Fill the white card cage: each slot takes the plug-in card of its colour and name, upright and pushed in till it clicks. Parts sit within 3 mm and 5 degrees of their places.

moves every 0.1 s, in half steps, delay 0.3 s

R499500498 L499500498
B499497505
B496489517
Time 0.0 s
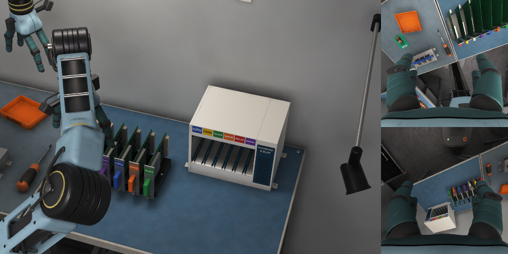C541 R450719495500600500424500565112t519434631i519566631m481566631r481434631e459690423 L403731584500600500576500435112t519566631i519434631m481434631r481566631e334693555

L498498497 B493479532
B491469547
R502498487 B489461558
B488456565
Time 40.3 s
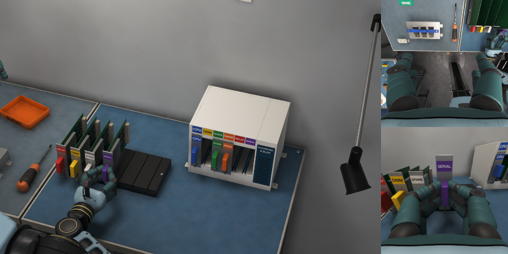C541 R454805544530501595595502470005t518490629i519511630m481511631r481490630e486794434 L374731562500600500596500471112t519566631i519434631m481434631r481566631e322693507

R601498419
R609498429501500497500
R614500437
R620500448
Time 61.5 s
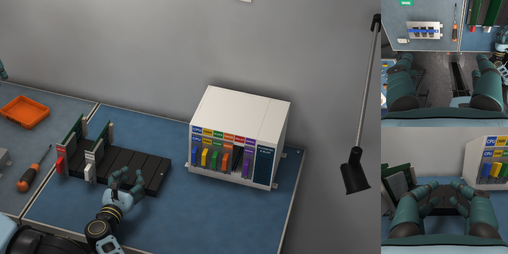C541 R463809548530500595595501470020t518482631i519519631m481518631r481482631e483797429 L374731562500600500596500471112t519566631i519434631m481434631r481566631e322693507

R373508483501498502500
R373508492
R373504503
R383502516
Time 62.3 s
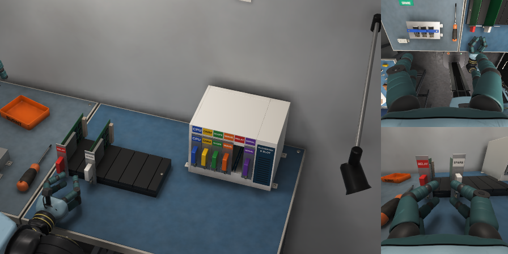C541 R421812547530500595595503470020t518482631i519519631m481518631r481482631e456806438 L374731562500600500596500471112t519566631i519434631m481434631r481566631e322693507

R481498511
R491498505
hold
R500500500
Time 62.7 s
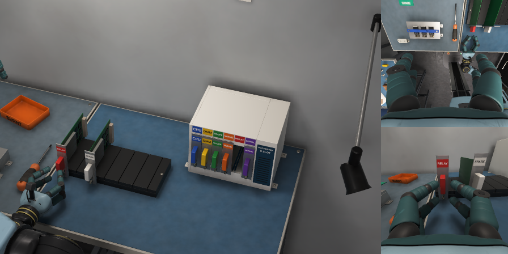C541 R413812551530500595595503470020t518482631i519519631m481518631r481482631e449806443 L374731562500600500596500471112t519566631i519434631m481434631r481566631e322693507

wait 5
R505500497
hold
hold
hold
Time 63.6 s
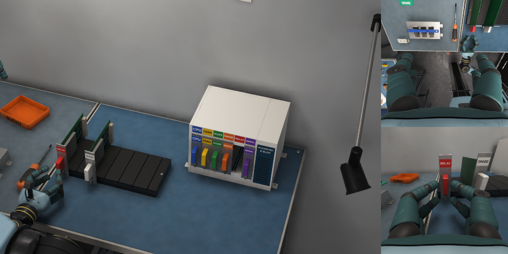C541 R413812551530500595595503470020t518482631i519519631m481518631r481482631e449806443 L374731562500600500596500471112t519566631i519434631m481434631r481566631e322693507

hold
R507498517
R514500533
R518500543
R516498539
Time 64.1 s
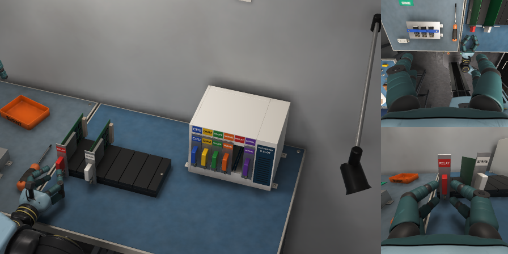C541 R414812552530500595595503470020t518482631i519519631m481518631r481482631e449806444 L374731562500600500596500471112t519566631i519434631m481434631r481566631e322693507

R511498528
R508498518t500504500i500495500m500495500r500504500
hold
R502498503t500504500i500495500m500495500r500504500
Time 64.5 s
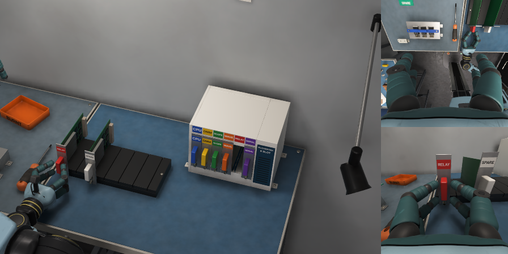C541 R416812558530500595595503470020t518482631i519519631m481518631r481482631e448804448 L374731562500600500596500471112t519566631i519434631m481434631r481566631e322693507

Ri500495500m500495500r500504500
Rt500499500i500495500m500495500r500505500
Ri500495500m500499500r500500501
Rt500509496i500487494m500487494r500513494
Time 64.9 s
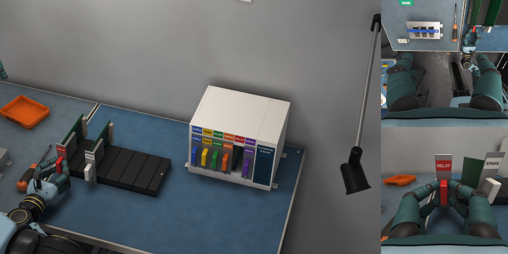C541 R416812560530500595595503470012t518486631i519514631m481513631r481485631e448804449 L374731562500600500596500471112t519566631i519434631m481434631r481566631e322693507

Rt500526486i500466477m500465476r500536476
Rt500538473i500454454m500453453r500549453
R500488496t500539470i500452447m500452447r500550447
R499470489
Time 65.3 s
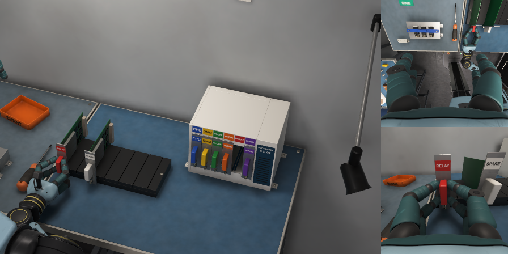C541 R417812561530500595595503470008t518486630i519510631m481511631r481487631e448804449 L374731562500600500596500471112t519566631i519434631m481434631r481566631e322693507

R496442481t500537471e510500494
R494414473
R496392468
R500382463
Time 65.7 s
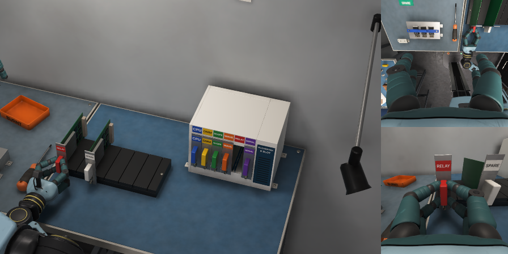C541 R416808560530501595595503470005t518488629i519509630m481510630r481488630e448804448 L374731562500600500596500471112t519566631i519434631m481434631r481566631e322693507

R511386459e513502490
R526400453e524502486
R545420446e538504478
R565440440
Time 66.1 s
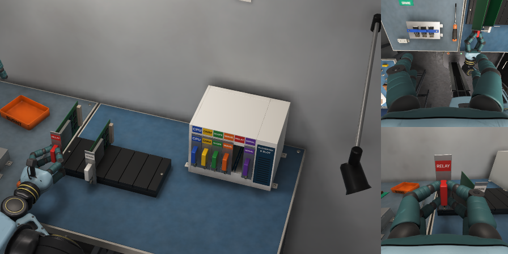C541 R416792555530501595595503470005t518488629i519509630m481510630r481488630e450805446 L374731562500600500596500471112t519566631i519434631m481434631r481566631e322693507

R583460436
R599478432
R611494432502502496500
R616504434
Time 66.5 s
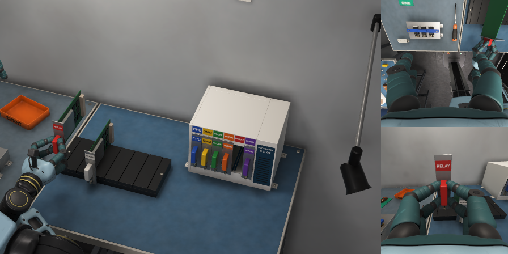C541 R423779546529501596596503471005t518488629i519509630m481510630r481488630e458805440 L374731562500600500596500471112t519566631i519434631m481434631r481566631e322693507

R620514436
R621520442e609440404
R622528447
R623534453t500537473i500453447
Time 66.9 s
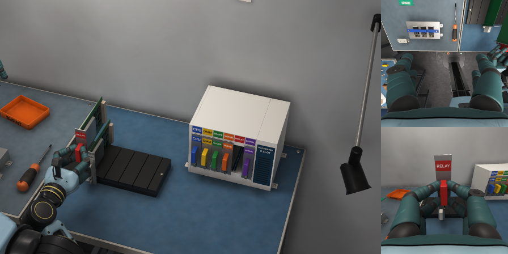C541 R442778535529501596596502471005t518488629i519509630m481510630r481488630e475802425 L374731562500600500596500471112t519566631i519434631m481434631r481566631e322693507

R625540457501502497500
R624544459
R624544459
R624544459
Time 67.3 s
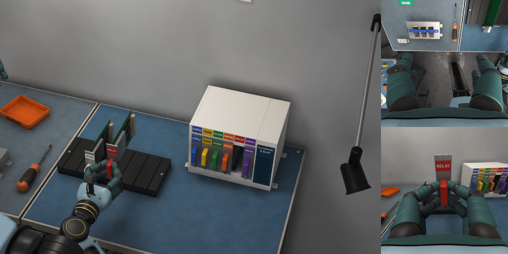C541 R463783526529500596596502471005t518488629i519509630m481510630r481488630e492788409 L374731562500600500596500471112t519566631i519434631m481434631r481566631e322693507

R624544459
R622544460499502498500e543396487
R625544461
R623542462
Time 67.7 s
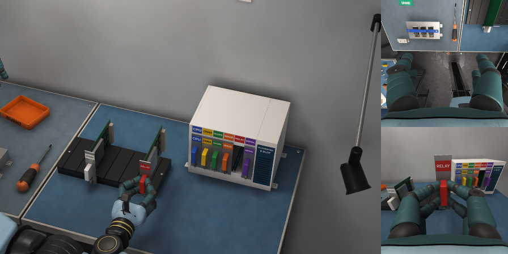C541 R484790519529500596596501471005t518488629i519509630m481510630r481488630e502769399 L374731562500600500596500471112t519566631i519434631m481434631r481566631e322693508

R621540461e507456489
R616538462502500499500e493492479
R607534466e484516472
R588528477e490518487
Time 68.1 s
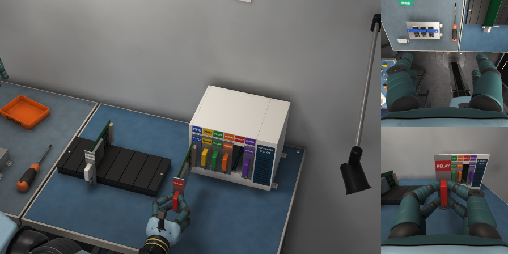C541 R505798513529500596596500471005t518488629i519509630m481510630r481488630e507754400 L374731562500600500596500471112t519566631i519434631m481434631r481566631e322693507

R565520497
R544510516
R526504526
R514500524500502500500
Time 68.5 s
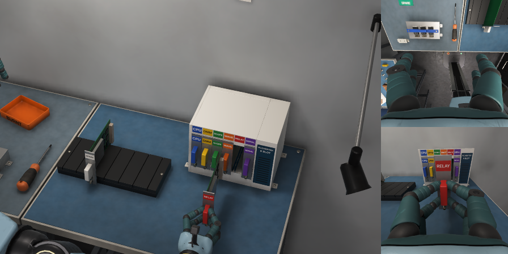C541 R523804509528499596596500472005t518488629i519509630m481510630r481488630e506756397 L374731562500600500596500471112t519566631i519434631m481434631r481566631e322693507

R504498516
R499496507
R499496503
hold
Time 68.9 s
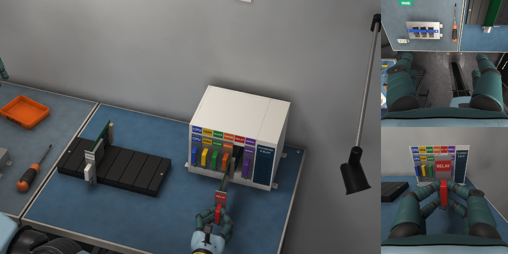C541 R528805513529500596596500471005t518488629i519509630m481510630r481488630e506759399 L374731562500600500596500471112t519566631i519434631m481434631r481566631e322693507

hold
Ri500453446r500548447
hold
hold
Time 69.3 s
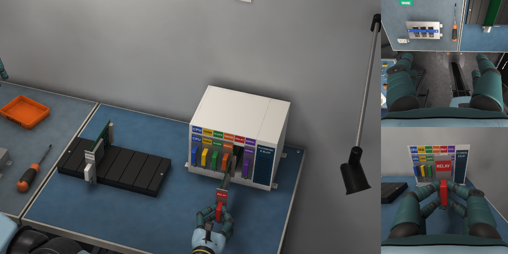C541 R528805514529500596596500471005t518488629i519509630m481510630r481488630e506760399 L374731562500600500596500471112t519566631i519434631m481434631r481566631e322693507

hold
R496496498
R494496497
R494494497
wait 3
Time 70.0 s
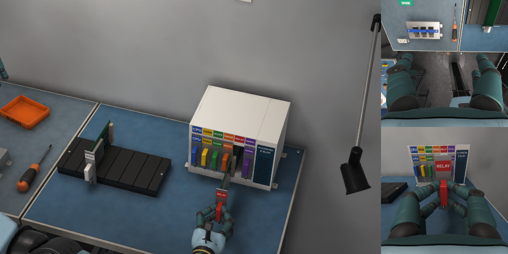C541 R528805514530500596596500470005t518488629i519509630m481510630r481488630e506760399 L374731562500600500596500471112t519566631i519434631m481434631r481566631e322693507

Rt500536474i500453445
hold
R500498504502502499500
R505498518504504500500
R508500530
R509500536
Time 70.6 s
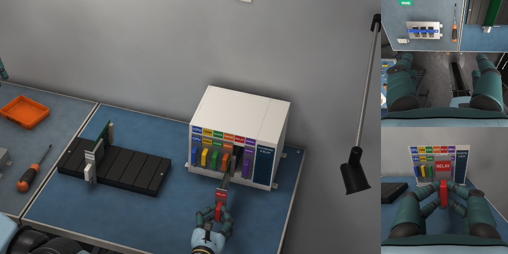C541 R528805514530500595595500470005t518488629i519509630m481510630r481488630e506760399 L374731562500600500596500471112t519566631i519434631m481434631r481566631e322693507

R507498537
R506496535
R509496541
R514496552
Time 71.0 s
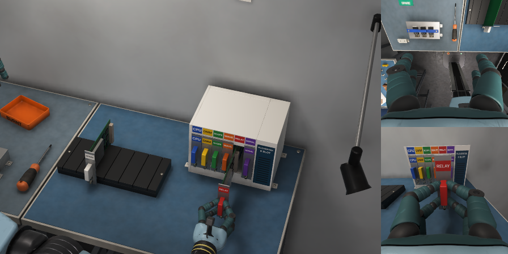C541 R530805521531498595595501469005t518488629i519509630m481510630r481488630e503768402 L374731562500600500596500471112t519566631i519434631m481434631r481566631e322693507

R522498570
R525498589
R528498602
R529496603
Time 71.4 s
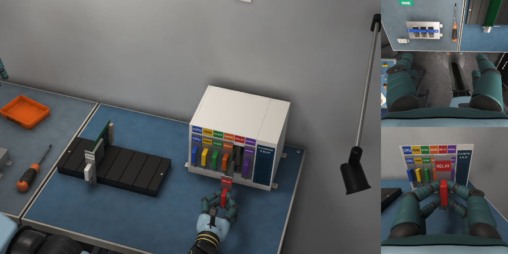C541 R533805529531498595595501469005t518488629i519509630m481510630r481488630e502775408 L374731562500600500596500471112t519566631i519434631m481434631r481566631e322693507

R526496594
R521496573
R512496546t500522488i500466475m500466476r500535476
R505498520t500502500i500496499m500496499r500504499
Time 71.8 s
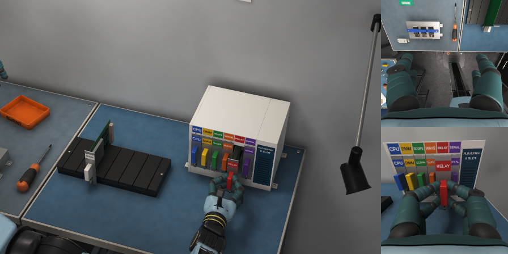C541 R538805546531498595595501469005t518488629i519509630m481510630r481488630e499781424 L374731562500600500596500471112t519566631i519434631m481434631r481566631e322693507

R499498503t500498500i500502500m500502500r500498500
R494498494t500497500i500503500m500503500r500497500
R492498482
R486498464497498499500
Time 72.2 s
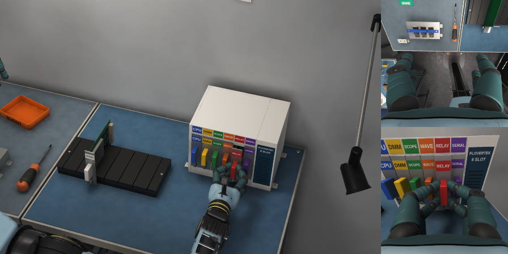C541 R540805552531498595595501469009t518486630i519511631m481512631r481487631e499781430 L374731562500600500596500471112t519566631i519434631m481434631r481566631e322693507

R484496456496496500500
R485496465t500501500
Rt500502502i500496501m500497501r500503501
hold
